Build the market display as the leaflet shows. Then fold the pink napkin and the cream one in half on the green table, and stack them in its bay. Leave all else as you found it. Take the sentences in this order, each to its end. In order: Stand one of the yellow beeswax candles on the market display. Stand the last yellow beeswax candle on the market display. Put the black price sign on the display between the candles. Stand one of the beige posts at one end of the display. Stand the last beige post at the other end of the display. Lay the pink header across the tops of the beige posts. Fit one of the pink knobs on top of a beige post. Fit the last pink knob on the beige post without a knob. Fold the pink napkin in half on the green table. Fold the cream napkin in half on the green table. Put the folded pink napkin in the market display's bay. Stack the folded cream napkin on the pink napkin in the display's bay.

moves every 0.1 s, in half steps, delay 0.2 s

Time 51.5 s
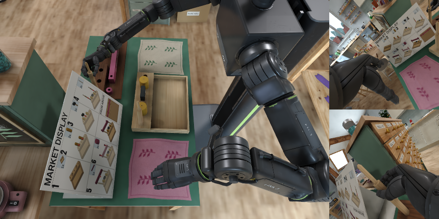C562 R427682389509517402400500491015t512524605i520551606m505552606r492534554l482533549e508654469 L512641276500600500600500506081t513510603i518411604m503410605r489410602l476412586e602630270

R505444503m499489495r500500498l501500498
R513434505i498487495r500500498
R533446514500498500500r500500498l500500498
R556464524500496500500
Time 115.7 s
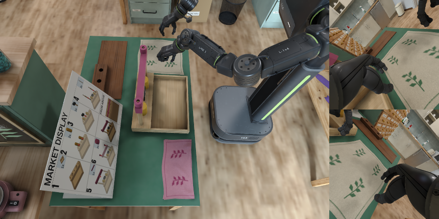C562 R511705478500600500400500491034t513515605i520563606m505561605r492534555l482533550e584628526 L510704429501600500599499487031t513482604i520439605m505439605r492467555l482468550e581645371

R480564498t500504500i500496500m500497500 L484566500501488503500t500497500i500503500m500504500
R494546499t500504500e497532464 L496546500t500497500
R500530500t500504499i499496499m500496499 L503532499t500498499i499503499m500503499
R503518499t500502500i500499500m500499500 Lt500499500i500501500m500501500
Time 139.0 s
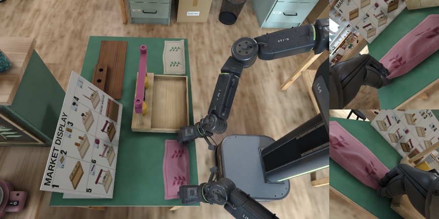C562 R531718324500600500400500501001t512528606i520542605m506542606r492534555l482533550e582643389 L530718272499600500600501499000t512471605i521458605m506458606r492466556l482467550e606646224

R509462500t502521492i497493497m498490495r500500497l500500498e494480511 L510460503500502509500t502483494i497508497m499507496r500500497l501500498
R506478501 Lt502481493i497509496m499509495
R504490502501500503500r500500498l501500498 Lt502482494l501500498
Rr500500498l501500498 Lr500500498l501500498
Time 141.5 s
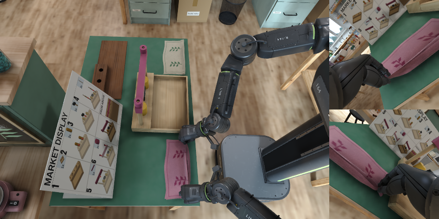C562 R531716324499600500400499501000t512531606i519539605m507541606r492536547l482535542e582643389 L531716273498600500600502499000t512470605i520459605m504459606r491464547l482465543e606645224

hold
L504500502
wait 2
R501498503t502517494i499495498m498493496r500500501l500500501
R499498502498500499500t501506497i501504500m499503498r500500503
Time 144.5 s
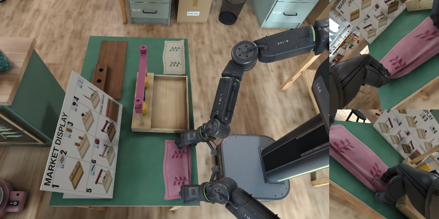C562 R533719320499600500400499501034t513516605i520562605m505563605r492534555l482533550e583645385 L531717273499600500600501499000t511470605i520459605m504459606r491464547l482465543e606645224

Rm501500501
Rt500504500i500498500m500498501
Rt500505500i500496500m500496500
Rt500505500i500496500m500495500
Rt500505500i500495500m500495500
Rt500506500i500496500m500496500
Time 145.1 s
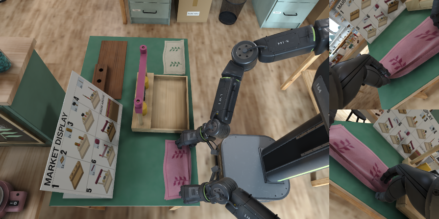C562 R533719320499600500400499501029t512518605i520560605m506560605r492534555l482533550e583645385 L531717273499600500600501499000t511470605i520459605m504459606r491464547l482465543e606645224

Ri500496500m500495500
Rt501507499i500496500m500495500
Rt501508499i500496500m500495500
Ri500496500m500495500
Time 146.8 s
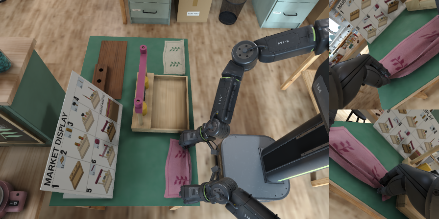C562 R533718320500600500400500501001t513529606i521543606m506543606r492534555l482533550e583645385 L531717273499600500600501499000t511470605i520459605m504459606r491464547l482465543e606645224

Ri498492497r500500498
Rr500500498l501500498
Rr500500498l500500498
R501506503r500500498
Rr500500498l500500498 L502500501
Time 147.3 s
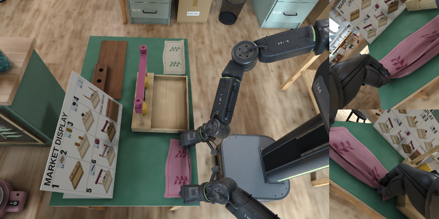C562 R533719320500600500400500501000t513529606i521542605m506541606r492534552l483533547e583645385 L531717273499600500600501499000t511470605i520459605m504459606r491464547l482465543e606645224

Rr500500498
Rr500500498l500501498
Rr500500498 L499502502
R501506503r500501498
Rl500501499
hold
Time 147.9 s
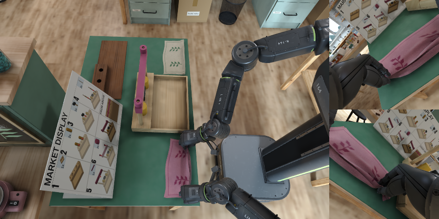C562 R533719320500600500400500501000t513529606i521541605m506541606r492534548l482534544e583645385 L531718273499600500600501499000t511470605i520459605m504459606r491464547l482465543e606646224

Rr499501499l500501499
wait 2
L502498501
R501498503499500502500e496494498 L502490501499502502500
R501488503500500504500 L502482501500502504500
R501472503500500509500 L502472501499502506500
R502458501500500512500 L504466502500500509500
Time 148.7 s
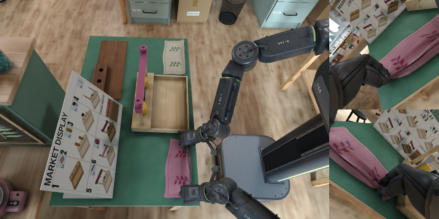C562 R532718320500600500400500501000t512529606i521541605m506541606r491536547l482535543e583644385 L531717273499600500600501499000t511470605i520459605m504459606r491464547l482465543e606645224

R504456500 L505466503500500509500
R504464500500500509500 L505472503501500507500
hold
R502488501
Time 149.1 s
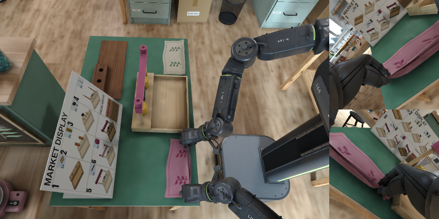C562 R532713320495600500400495501000t512529606i521541605m506541606r491536547l482535543e582641387 L531712273495600500600505499000t511470605i520459605m504459606r491464547l482465543e608644222

hold
hold
L501498503499500502500
hold
hold
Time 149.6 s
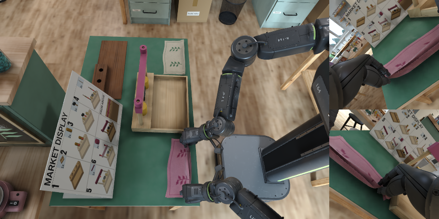C562 R532711320493600500400493501000t512529606i521541605m506541606r491536547l482535543e581641387 L531711273494600500600506499000t511470605i520459605m504459606r491464547l482465543e608644222

hold
R500480500501500503500 L502480501501500503500
R499458502500500504500 L499456502500500504500
R496420500500500512500e487458511 L496420503500500512500
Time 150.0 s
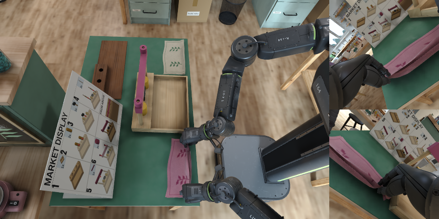C562 R532711320493600500400493501000t512529606i521541605m506541606r491536547l482535543e581641387 L531711273493600500600507499000t511470605i520459605m504459606r491464547l482465543e608644222

R494392503501500514500e483442518 L494390506500500516500
R489370508501500519500e483430523 L492370510501500519500e502454480
R487366520500502521500e486428533 L488366521500500521500
R480388553499502518500e493424555 L479388555499502518500
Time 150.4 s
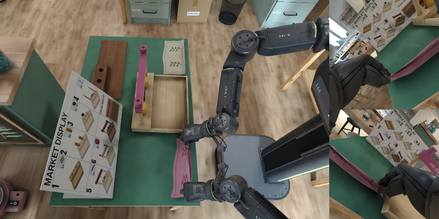C562 R531697320486599501401486501000t512530606i521541605m506541606r491536547l482535543e579633390 L529697273486599500599514499000t512470605i520459605m504459606r491464547l482465543e610639219

R472422589500502516500e502432576 L472422592500502516500
R465458622500502512500e512446595 L465456622500502512500
R461482638500502509500e521466603 L463480639500502512500
R461496645500502509500e533482611 L461494645500502509500
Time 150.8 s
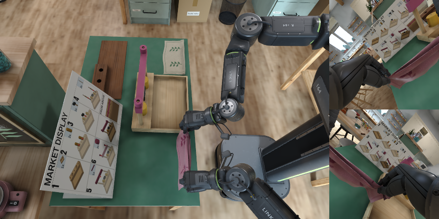C562 R527683330477597501403477502000t512530606i521541605m506541606r491536547l482535543e579623400 L525683283478597501597522498000t512470605i520459605m504459606r491464547l482465543e603637222

R463500646500502509500e541498612 L461498645500502509500
R463500646500502509500 L463500646500502509500
R463500646501502507500 L463500646501502510500
R463500646502502508500 L462500648501502510500
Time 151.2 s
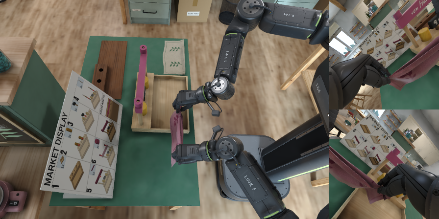C562 R520682352473596501404473503000t512530606i521541605m506541606r491536547l482535543e584621417 L519682305474596501596526497000t512470605i520459605m504459606r491464547l482465543e591642238

R463502646501502510500e552500581 L463502646501500510500
R461504645501502510500e548496570 L461504645501502510500
R460508640500502509500 L460508640499502511500
R457516625501502507500 L457514625499502511500e474502634
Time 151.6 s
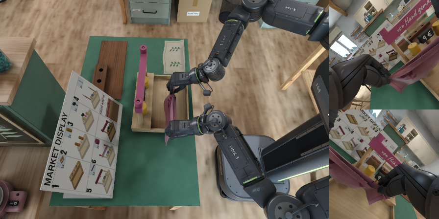C562 R514683374468595501405468503000t512530606i521541605m506541606r491536547l482535543e592621430 L512683328469595501595531497000t512470605i520459605m504459606r491464547l482465543e583646258

R455524608501500507500 L457524608500500509500e485500627
R455534591501500507500 L455534591501500510500
R458544577501500507500 L458546577
R480558553 L478560552
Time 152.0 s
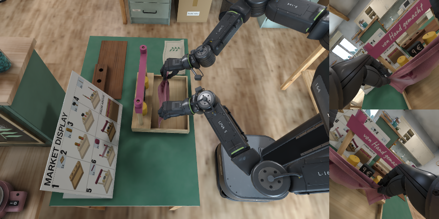C562 R507686393465594501406465504000t512530606i521541605m506541606r491536547l482535543e597622436 L505686346465594501594535496000t512470605i520459605m504459606r491464547l482465543e580646278

R508572532 L505574528
R536576513 L535580508
R555576503501500498500 L555578496501500498500
R567570498e523534512 L567572494e521540482
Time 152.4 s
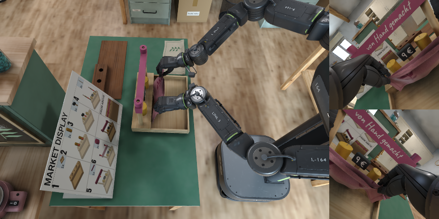C562 R505696400463593501407463504000t512530606i521541605m506541606r491536547l482535543e599629437 L504696353463593501593537496000t512470605i520459605m504459606r491464547l482465543e582650288

R573566496500500496500e521530512 L572566494500500496500
R571560495499500493500 L569560495499500493500
R564554499500500491500 L565554494500500491500
R554544498499500493500 L554546493500500491500
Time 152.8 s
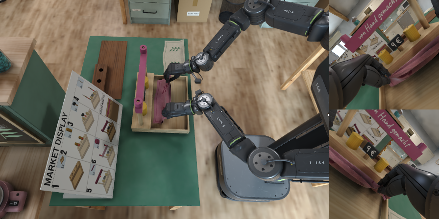C562 R515707400465594502406465504000t512530606i521541605m506541606r491536547l482535543e603634439 L514707353465594501594535496000t512470605i520459605m504459606r491464547l482465543e585656285

R543534496499500493500 L544536494
R529522497 L530524496
L517512498499500497500
L508504498
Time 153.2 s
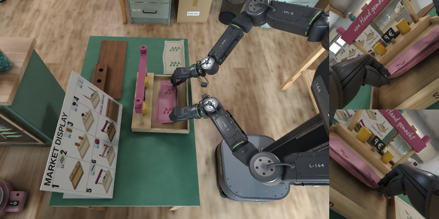C562 R523713400469595501405469504000t512530606i521541605m506541606r491536547l482535543e605637440 L521713352468595501595532496000t512470605i520459605m504459606r491464547l482465543e588660283

hold
hold
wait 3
R502498496 L500498496
L501498494
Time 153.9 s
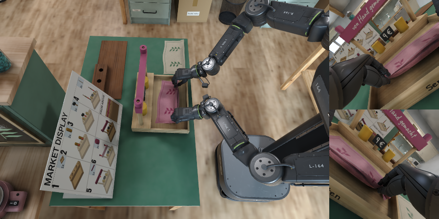C562 R523714400469595501405469504000t512530606i521541605m506541606r491536547l482535543e605637440 L522714352469595501595531496000t512470605i520459605m504459606r491464547l482465543e588660283

hold
hold
hold
hold
Rt502516494i498496498m499494496 L501496498t502485495i498505498m501505497r500500501
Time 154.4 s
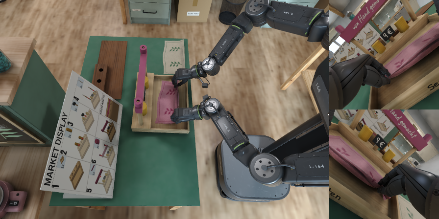C562 R523714399469595501405469504000t512530606i521541605m506541606r491536547l482535543e605637440 L522714351469595501595531496000t512470605i520459605m504459606r491464547l482465543e588660282

R504496497t501503498i500507501m500506500r500499502l500500502 Lt501498498i500494501m501493499r501502502l500500501
R502494496t500488499i500519501m500520500r500499506l501497504 L501494498t501512499i501481501m501480500r500501504l500501504
R501492498t500482499i501521500m500523499r500498507l501498506 L503494499t501518500i500480500m500477500r500501505l501502504
R501492498t500482500i500518499m500519499 L503494499i500481499r500501504l500501503
R503494499t500490500i499510499m500509500r500500503l500500503 L504494497t500509500i499490499r500500502
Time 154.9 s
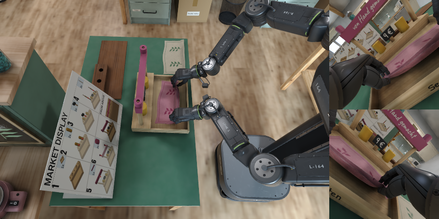C562 R524713399469595501405469504022t513522605i521556606m506557606r491534552l482533547e605637440 L522713351469595501595531496022t513478605i521444606m505442606r491465551l482466546e588660282

R513494498500500496500t500497500i499504499 L513494498500500496500r500500502l500500501
R522494498500500491500i499501500 L522494498500500491500l500500501
R529484497501498487500m500499500 L529484497501500487500r500500502l500500501
R530472496500498484500 L529472497500502484500l500500501
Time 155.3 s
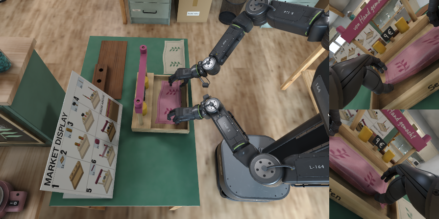C562 R525713399471596501404471504041t513513604i520566605m506566606r491534555l482533550e606636441 L523713351471596501596529496040t513487605i520434605m505434606r492466554l481466548e588660282

R526464498500500484500 L524464497500500484500r500500501
R520464497499500486500 L520464497499500486500l501500501
R513472498 L513474498
L508484498e491488495
